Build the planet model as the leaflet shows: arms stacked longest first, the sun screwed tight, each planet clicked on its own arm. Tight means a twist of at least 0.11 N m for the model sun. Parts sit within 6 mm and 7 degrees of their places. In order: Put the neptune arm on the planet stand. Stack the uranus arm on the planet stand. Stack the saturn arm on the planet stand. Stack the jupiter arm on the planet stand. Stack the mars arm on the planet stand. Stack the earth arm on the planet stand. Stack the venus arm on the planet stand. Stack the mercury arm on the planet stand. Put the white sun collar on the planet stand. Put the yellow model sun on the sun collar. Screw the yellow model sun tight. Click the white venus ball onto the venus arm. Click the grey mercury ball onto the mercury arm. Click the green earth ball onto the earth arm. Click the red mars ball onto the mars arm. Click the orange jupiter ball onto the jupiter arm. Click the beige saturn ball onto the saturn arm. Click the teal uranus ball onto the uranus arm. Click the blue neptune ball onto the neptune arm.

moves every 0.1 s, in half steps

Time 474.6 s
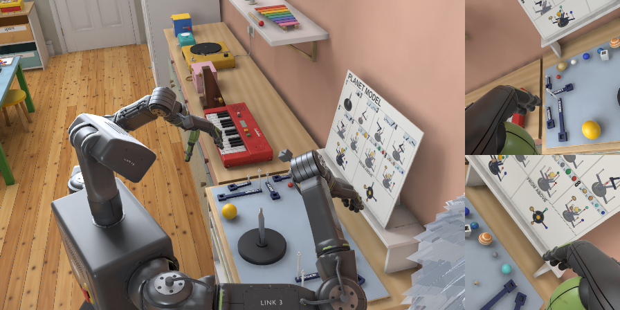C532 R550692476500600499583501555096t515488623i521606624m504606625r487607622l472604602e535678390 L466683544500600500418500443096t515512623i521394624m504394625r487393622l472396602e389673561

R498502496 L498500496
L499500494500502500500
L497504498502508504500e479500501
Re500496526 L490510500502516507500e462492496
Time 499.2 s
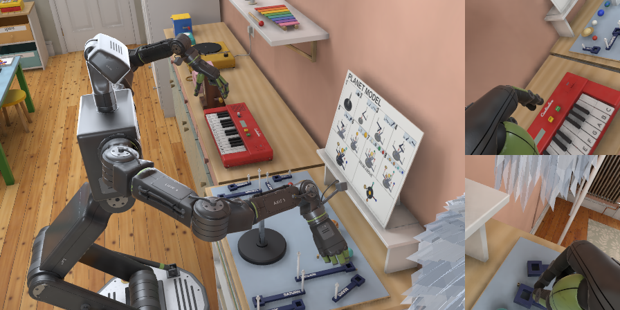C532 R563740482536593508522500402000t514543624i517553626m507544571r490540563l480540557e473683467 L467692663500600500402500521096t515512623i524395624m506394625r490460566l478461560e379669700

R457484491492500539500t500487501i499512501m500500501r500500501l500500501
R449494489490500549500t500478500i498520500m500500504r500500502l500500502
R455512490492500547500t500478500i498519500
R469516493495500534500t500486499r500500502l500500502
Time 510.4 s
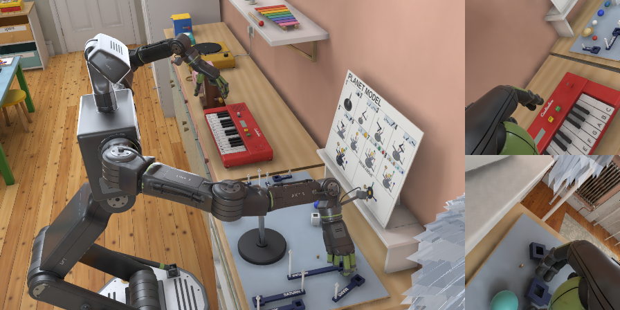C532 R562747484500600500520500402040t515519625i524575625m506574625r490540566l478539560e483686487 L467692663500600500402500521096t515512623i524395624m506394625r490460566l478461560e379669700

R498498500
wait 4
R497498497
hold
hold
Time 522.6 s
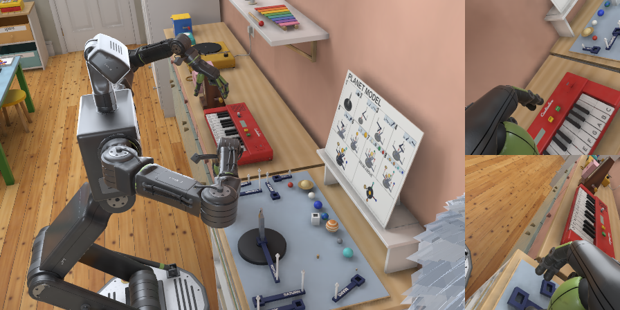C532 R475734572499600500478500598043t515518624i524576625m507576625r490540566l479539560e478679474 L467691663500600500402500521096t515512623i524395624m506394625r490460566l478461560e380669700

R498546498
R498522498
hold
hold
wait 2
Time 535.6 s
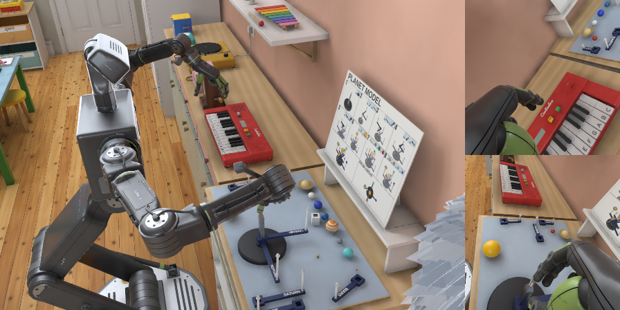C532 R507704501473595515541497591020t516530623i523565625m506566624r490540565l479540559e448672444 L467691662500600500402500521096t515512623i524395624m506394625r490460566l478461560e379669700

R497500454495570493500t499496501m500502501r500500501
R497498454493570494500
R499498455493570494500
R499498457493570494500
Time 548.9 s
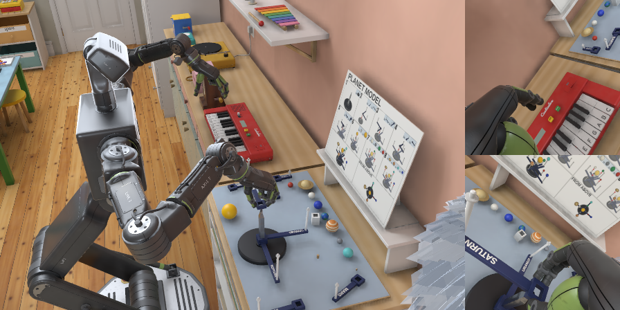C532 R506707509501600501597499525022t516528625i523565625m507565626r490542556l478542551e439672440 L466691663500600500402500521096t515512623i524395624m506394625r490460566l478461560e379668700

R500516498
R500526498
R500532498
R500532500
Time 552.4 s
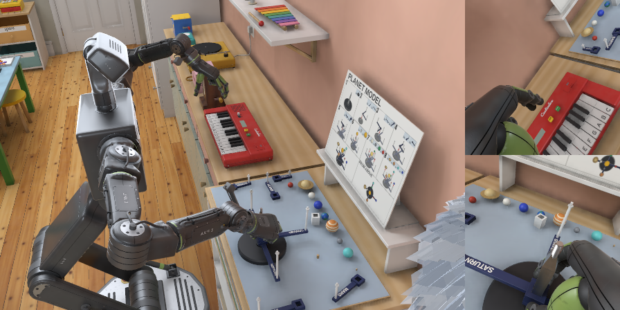C532 R506736508492592539597498524033t515522625i524571625m506568624r490543557l478541551e430673437 L466691663500600500402500521096t515512623i524395624m506394625r490460566l478461560e379668700

Rt500496500i500505500m500513501r500499505l501498506
Rm501509501r500499503l501500503
Rl500500503
Rr500500502l500500502
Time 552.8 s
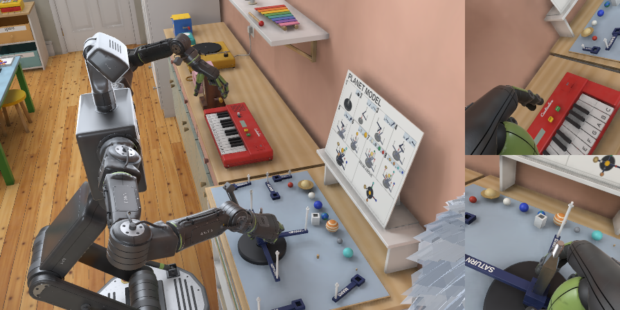C532 R506736508492592539597498524045t515518625i524576625m506580624r490540562l478540557e430673437 L466691662500600500402500521096t515512623i524395624m506394625r490460566l478461560e379668700

Rm501502501r500500502
R500494502m500501502r500500502
R500466502m500500502r500500502l500500501
R502432500m500498501r500500502
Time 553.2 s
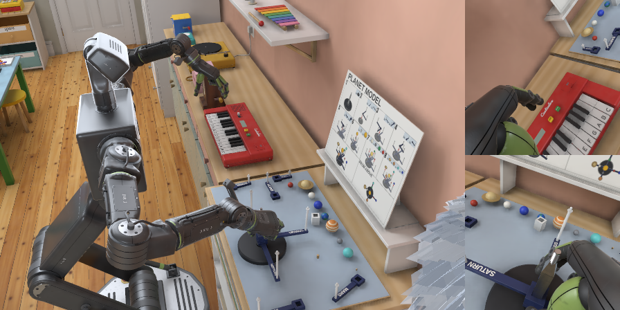C532 R506734508492592539597499524046t515518625i524576625m507581626r490540564l478540558e429673437 L466691662500600500402500521096t515512623i524395624m506394625r490460566l478461560e379668700

R500398500m500495499r500500502
R498378500l501499501
R498378500
R500390500
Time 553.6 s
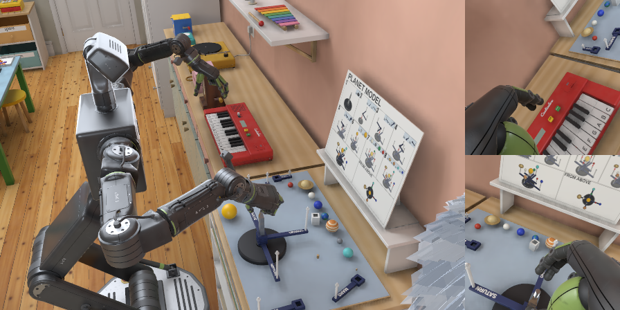C532 R506710508492592538597498524043t515518625i524576625m507576625r490540566l479539560e427670436 L466691663500600500402500521096t515512623i524395624m506394625r490460566l478461560e379668700

R502410500
R500430502
R500460502
R500486500
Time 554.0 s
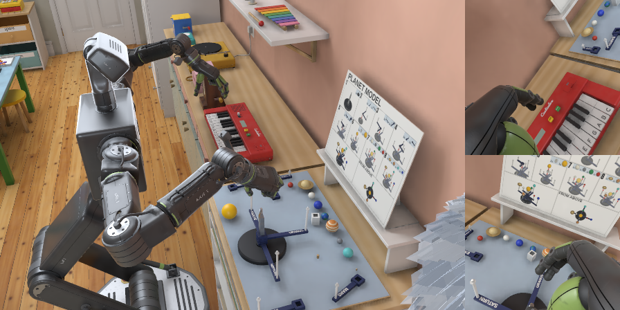C532 R506695508492592539597498524043t515518625i524576625m507576625r490540566l479539560e429670437 L466691663500600500402500521096t515512623i524395624m506394625r490460566l478461560e379668700

hold
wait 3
R502500500
hold
hold
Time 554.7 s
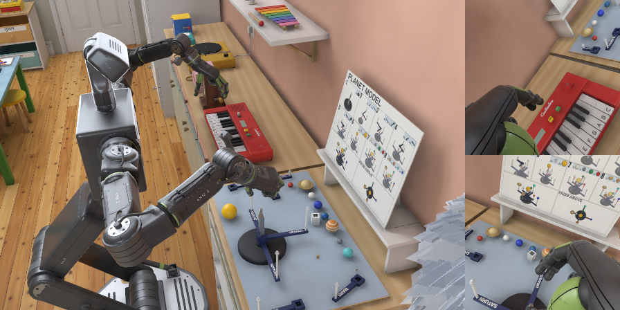C532 R506695508492592539597499524043t515518625i524576625m507576625r490540566l479539560e430671437 L466691663500600500402500521096t515512623i524395624m506394625r490460566l478461560e379668700

hold
B500497500
B500490500
B500479500
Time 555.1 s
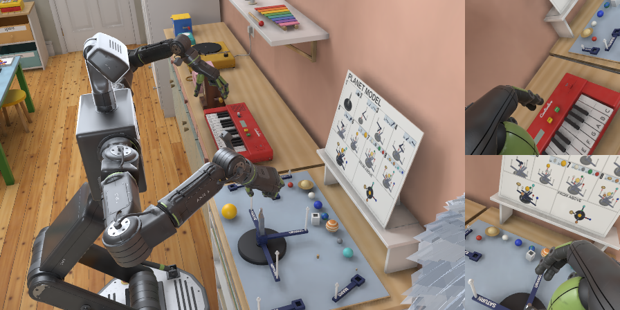C532 R507695507492592538597499524043t515518625i524576625m507576625r490540566l479539560e430671435 L467692661500600500402500521096t515512623i524395624m506394625r490460566l478461560e379668698

B500467500
B500457500
B499449500
B499444500
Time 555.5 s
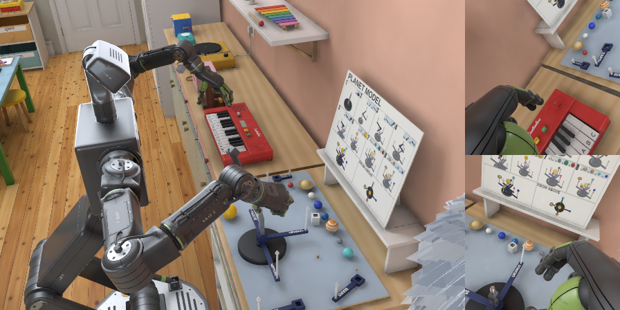C532 R511695487492592539597499524043t515518625i524576625m507576625r490540566l479539560e433670418 L471691641500600500402500521096t515512623i524395624m506394625r490460566l478461560e384668681

B499440500
B500438500
B500439500
B499442500
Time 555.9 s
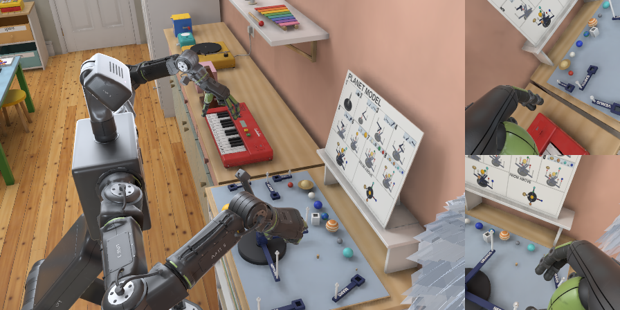C532 R517695461492592539597499524043t515518625i524576625m507576625r490540566l479539560e439671393 L477691615500600500402500521096t515512623i524395624m506394625r490460566l478461560e389668655

B499447500
B500454500
B500463500
B500472500
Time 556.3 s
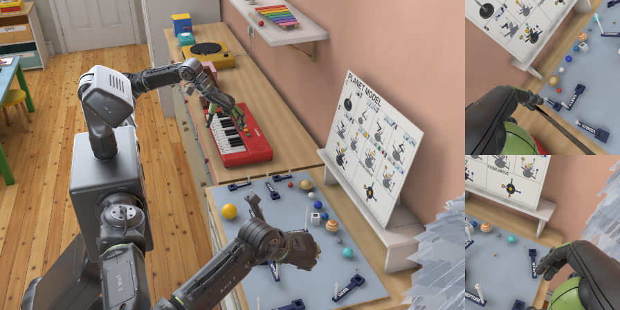C532 R521695442492592539597499524043t515518625i524576625m507576625r490540566l479539560e444671373 L481691596500600500402500521096t515512623i524395624m506394625r490460566l478461560e393668635

B500484500
hold
hold
hold
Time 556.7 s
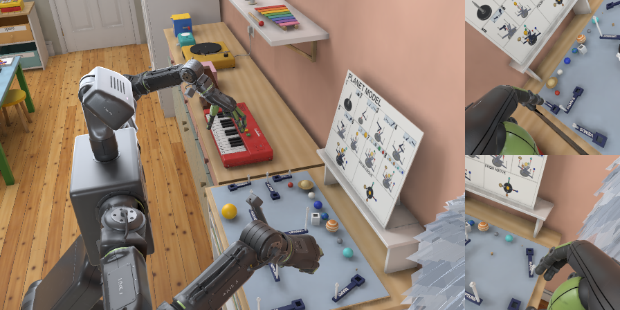C532 R521695441492592538597499524043t515518625i524576625m507576625r490540566l479539560e445671369 L481692595500600500402500521096t515512623i524395624m506394625r490460566l478461560e394669632

hold
hold
hold
hold
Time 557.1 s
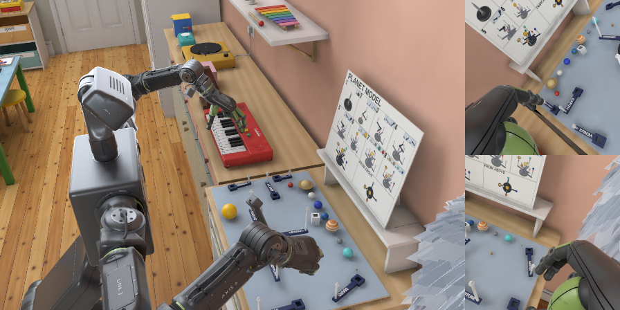C532 R521695440492592539597499524043t515518625i524576625m507576625r490540566l479539560e445671369 L481691594500600500402500521096t515512623i524395624m506394625r490460566l478461560e394668632

hold
hold
hold
R505522507494476499500t500502500i499499500m500499500
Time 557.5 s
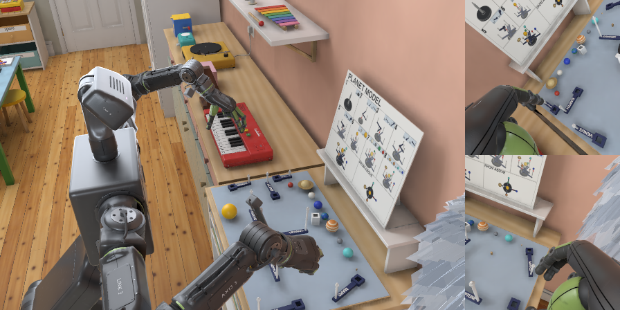C532 R521695440491592538597498526043t515518625i524576625m507576625r490540566l479539560e445671369 L481691594500600500402500521096t515512623i524395624m506394625r490460566l478461560e394668632

R509546516489450496500t500509499i499496500m500496499r500500499l500500499
R512556521485438493500t500505499i499498500m500498499r499500500
R512556521486436491500t500499500m500499500r500500501l500501500
R509556522486436491500i500501500r500500501l500500501
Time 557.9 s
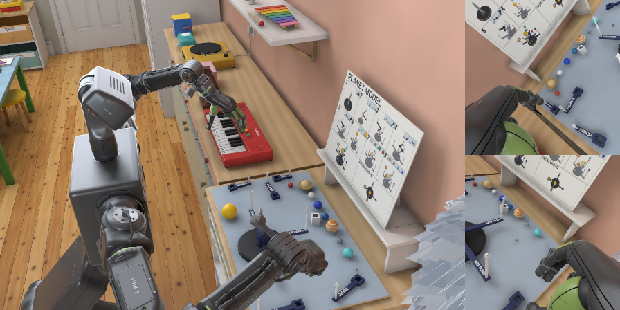C532 R523708444482596522575499566037t515522624i523574625m507574625r490540566l479539559e454674372 L481691594500600500402500521096t515512623i524395624m506394625r490460566l478461560e394668632

R508556522488436489500m500501501
R506554522491434486500
R506554520491434484500
R506556518491436484500
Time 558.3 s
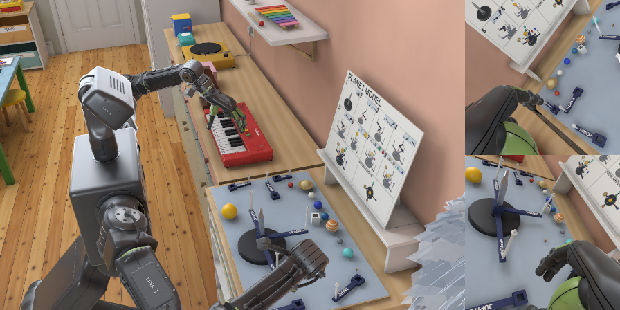C532 R525720448486599507536499593040t515519624i523574625m507575625r490540566l479539560e465679377 L481692594500600500402500521096t515512623i524395624m506394625r490460566l478461560e394668632

R506556520494436482500
R504556517497436483500e537522528
R503556515499438484500
R502556511499448485500
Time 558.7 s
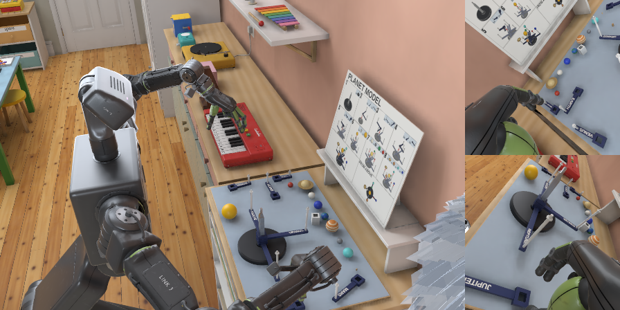C532 R527733452496600500490499599040t515519624i523574625m507575625r490540566l479539560e473685384 L481692594500600500402500521096t515512623i524395624m506394625r490460566l478461560e394668632

R501552506500462490500
R500530502501480494500
R498510498
hold
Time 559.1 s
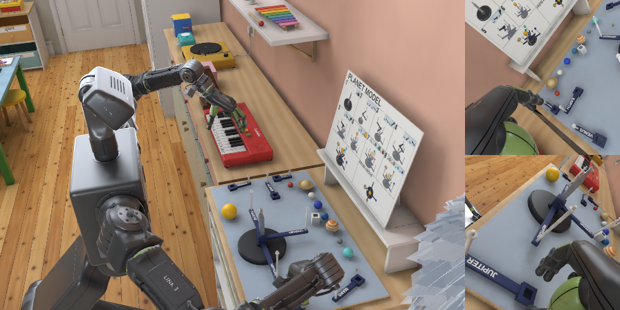C532 R527739452500600501477499597040t515519624i523574625m507575625r490540566l479539560e476688387 L481692594500600500402500521096t515512623i524395624m506394625r490460566l478461560e394668632

hold
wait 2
R498496500
R496494499
hold
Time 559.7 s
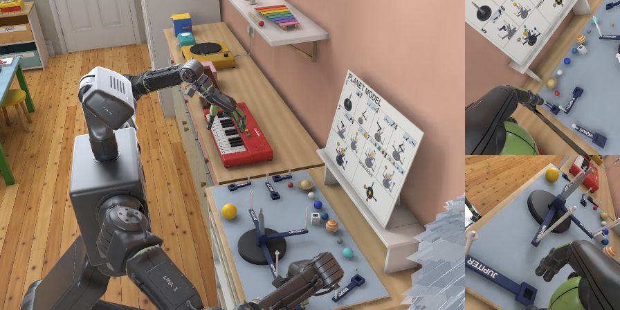C532 R527739452500600501477499597040t515519624i523574625m507575625r490540566l479539560e475688387 L481692594500600500402500521096t515512623i524395624m506394625r490460566l478461560e394668632

hold
hold
R500504500500498500500
R500512502500496500500
R498522502500494500500
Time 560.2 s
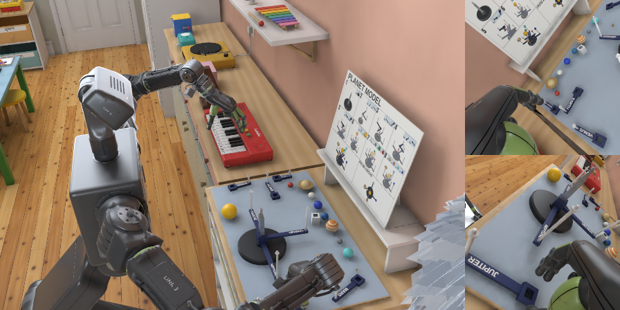C532 R527741452500600501475499597040t515519624i523574625m507575625r490540566l479539560e476689387 L481692594500600500402500521096t515512623i524395624m506394625r490460566l478461560e394668632

R498528500
R498526500500498500500
R498522500
R498514500
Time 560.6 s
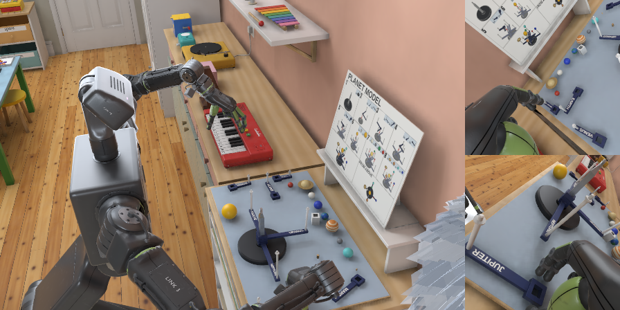C532 R527746452500600500474499597040t515519624i523574625m507575625r490540566l479539560e476691388 L481692594500600500402500521096t515512623i524395624m506394625r490460566l478461560e394668632

R498508500
hold
hold
R500498500500498498500t500506500i500496500m500495500
hold
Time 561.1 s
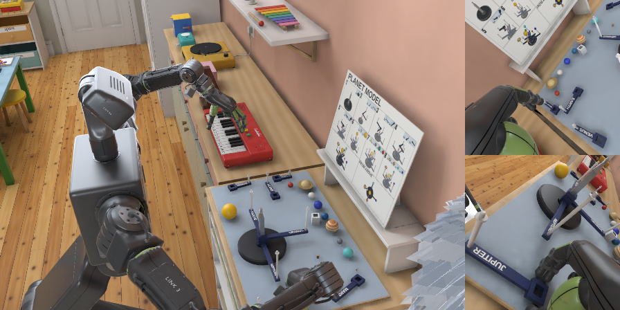C532 R527747452500600501473500596036t515521625i523572625m507572625r490540566l479539560e476691388 L481692594500600500402500521096t515512623i524395624m506394625r490460566l478461560e394668632

Ri500496500m500495500
R498498500500502500500t500505500i500496500m500495500
Rt500505500i500496500m500495500
Rt500505500i500496500m500495500
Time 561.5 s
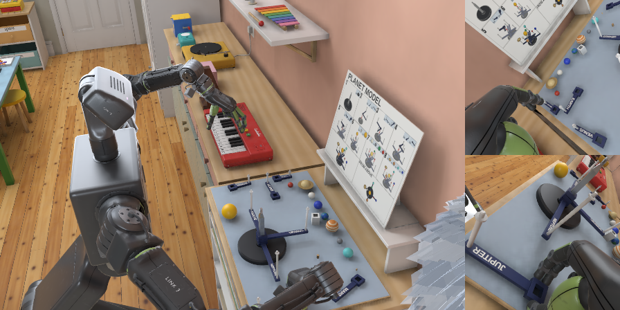C532 R527747452501600500474500597026t515526625i523567625m507567626r490540566l479539560e476691388 L481692594500600500402500521096t515512623i524395624m506394625r490460566l478461560e394668632

Rt500501500i500496501m500499500
Ri500496500
Rt500507498i500499499m500496498l500500499
Rt501518495i499495498m499491497r500500497l500500498
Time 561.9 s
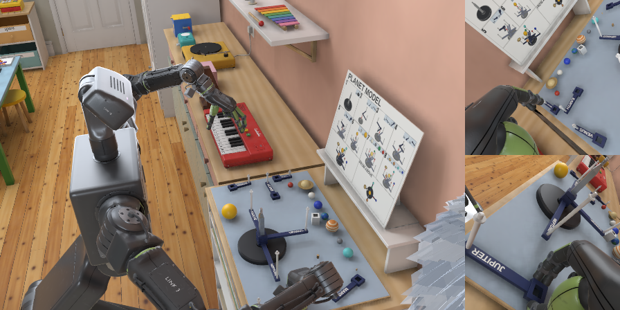C532 R527747452500600500474500597025t515526625i524566625m507566625r490540566l478539559e476691388 L481692594500600500402500521096t515512623i524395624m506394625r490460566l478461560e394668632

Rt502527491i499491497m499488495l501500497
Rt502527491i499488497m499487495r500500497
R498490500i499488496r500500497l501501497
R498480500r500500497
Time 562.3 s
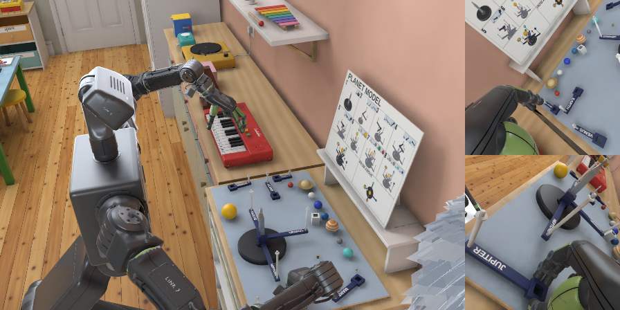C532 R527746452500600501474500597022t515528624i524566625m506566625r490540562l479540556e476691388 L481692594500600500402500521096t515512623i524395624m506394625r490460566l478461560e394668632

R500474500r500500497l501500498
R500476500r500500497l500500498
R498484500
Rr500501497l500500498
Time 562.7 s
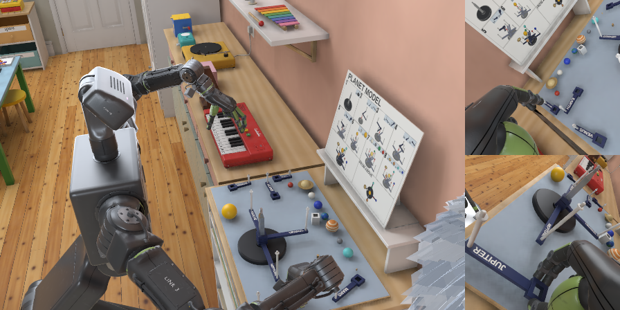C532 R527742452501600501474500597022t515528624i524566625m506566625r490540559l479540554e476690387 L481692594500600500402500521096t515512623i524395624m506394625r490460566l478461560e394668632

hold
Rl500501498
R498492498
R498462500t503525491r499501499
